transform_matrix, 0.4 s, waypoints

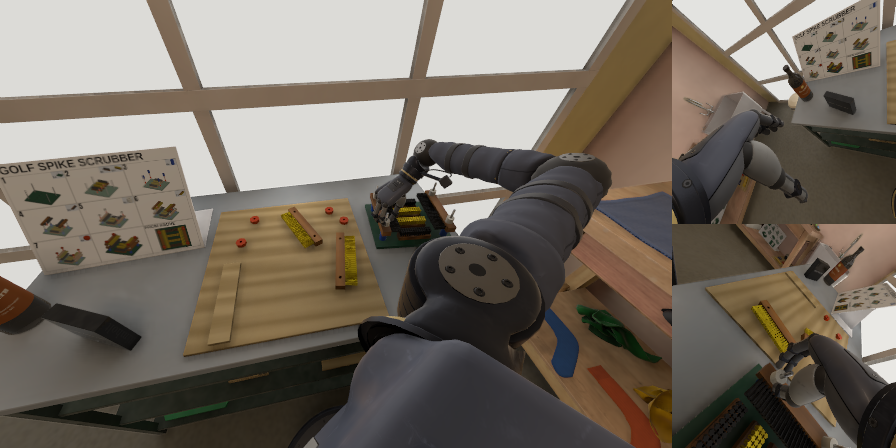R 293 -582 107, 0 0 -100, 45 89 0, 21, tips 14 29 125, 24 64 125, 6 65 125, -10 43 56, -22 41 51. L 401 303 462, 0 0 -100, -100 0 0, 96, tips 15 12 123, 21 -106 124, 4 -106 125, -13 -107 122, -28 -104 102. Base. Head -52 44. Camera 100 -65 602, 44 -57 -70, -79 -61 0
right matrix: -0.892 0.453 0.003 0.293 0.453 0.892 -0.002 -0.582 -0.004 0.000 -1.000 0.107; gripper: 0.021; thumb: 0.014 0.029 0.125; index: 0.024 0.064 0.125; middle: 0.006 0.065 0.125; ring: -0.010 0.043 0.056; little: -0.022 0.041 0.051
left matrix: 0.001 -1.000 0.000 0.401 -1.000 -0.001 0.000 0.303 0.000 0.000 -1.000 0.462; gripper: 0.096; thumb: 0.015 0.012 0.123; index: 0.021 -0.106 0.124; middle: 0.004 -0.106 0.125; ring: -0.013 -0.107 0.122; little: -0.028 -0.104 0.102
base: 0.000 0.000 0.000
head: -0.913 0.775

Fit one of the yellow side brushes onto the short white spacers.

right matrix: -0.828 0.561 0.000 0.306 0.561 0.828 0.002 -0.539 0.001 0.002 -1.000 0.161; gripper: 0.071; thumb: 0.015 0.003 0.125; index: 0.023 0.090 0.126; middle: 0.006 0.091 0.126; ring: -0.010 0.041 0.063; little: -0.021 0.040 0.057
left matrix: 0.001 -1.000 0.000 0.401 -1.000 -0.001 -0.001 0.303 0.001 0.000 -1.000 0.462
